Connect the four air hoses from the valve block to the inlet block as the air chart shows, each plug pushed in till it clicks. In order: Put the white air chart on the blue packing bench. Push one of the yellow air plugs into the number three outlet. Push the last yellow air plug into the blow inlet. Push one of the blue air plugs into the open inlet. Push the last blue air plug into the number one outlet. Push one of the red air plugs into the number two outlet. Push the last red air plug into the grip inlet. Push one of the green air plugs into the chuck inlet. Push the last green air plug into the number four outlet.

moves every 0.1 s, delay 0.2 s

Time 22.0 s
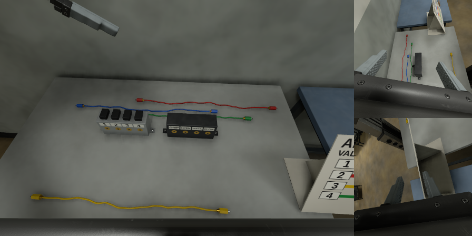C555 R669584311441571462505550586043e641518290 L477536343580559510486534407110e376528308 E500555

hold
hold
hold
R499500500
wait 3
R500498500 L500498500
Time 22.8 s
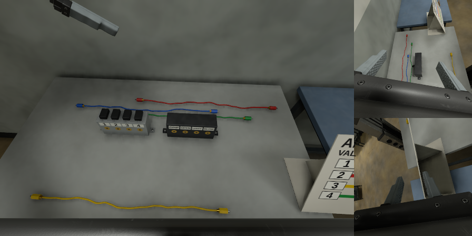C555 R668584311441571462505550586043e641518290 L477536343580559509486534407110e376528308 E500555

R500492500e500493500 L500493500e500493500
R500485500e500485500 L500485500e500485500
R500477500e500478500 L500477499e500478500
R500472499e500475500 L499472499e501474500
R500471499e499474500 L499472499e501473500
R499475500e500476500 L500475500e500475500
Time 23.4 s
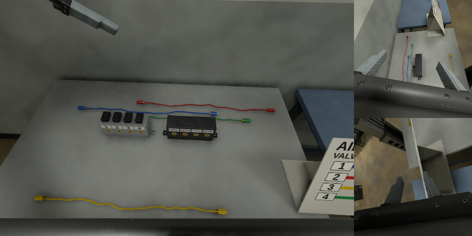C555 R668583311441571462505550586043e641519290 L477535343580559509486534407110e376528308 E500555

R499478500e500478500 L500478500e500477500
R500479500e500479500 L500478500e500479500
R500479500e500479500 L500479500e500479500
R500479500e500479500 L500479500e500479500
R500479500e500479500 L500479500e500479500
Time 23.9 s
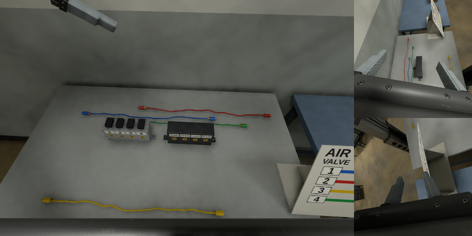C555 R668582311441571462505550586043e640517290 L477534343580559509486534407110e376526308 E500555

R500478499e500478500 L500478499e500479500
R500479500e500479500 L500480499e500479500
R500484500e501481501 L500484500e498482500
R500491500e501488501 L500491500
hold
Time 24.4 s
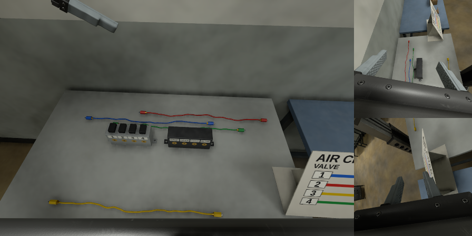C555 R669583311441571462505550586043e641518290 L477535343580559510486534407110e376527308 E500555

hold
hold
hold
hold
B498500498
B488500490
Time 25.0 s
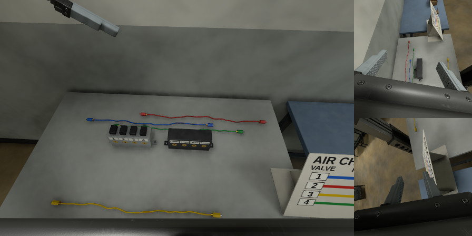C555 R668584311441571462505550586043e641518290 L477536343580559509486534407110e376528308 E500555

B472501476
R501499494 B458501463
B449502455
R503498486 L503495486 B444502451
B445502452
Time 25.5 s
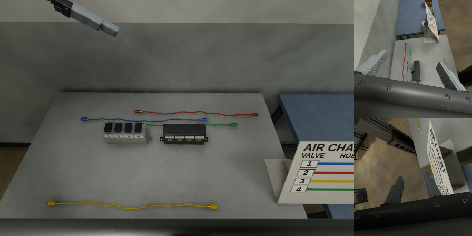C555 R669584310441571461505551586043e642518286 L477537343580559509486533407110e377528304 E500555

B452502459
B464501469
R495501512 B480501483
R496501512 L496504511 B490500496
B485500501
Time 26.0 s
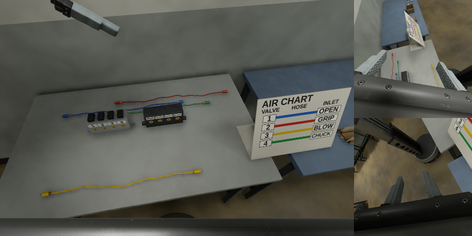C554 R669584311440571463505549587043e641518292 L477535343580559510486535407110e376528310 E500555

B470500502
B456500502
B448500504
B445500504
B448500504
